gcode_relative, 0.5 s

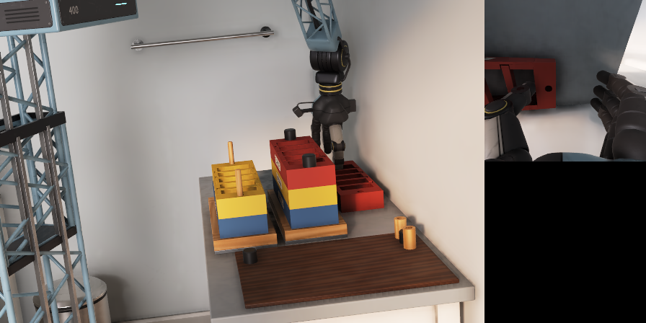R 574 477 58, -7 14 -99, -41 90 16, 110, tips 0 -67 175, 30 66 178, 0 66 178, -30 65 178. Base. Camera 1042 -1423 537, -35 91 -24, 94 33 -9

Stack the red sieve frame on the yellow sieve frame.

G91 G1 X-11.1 Y23.7 Z0.9 A0.0 B0.0 C0.0 S106.3
M100 (thumb) 0.0 1.7 0.8
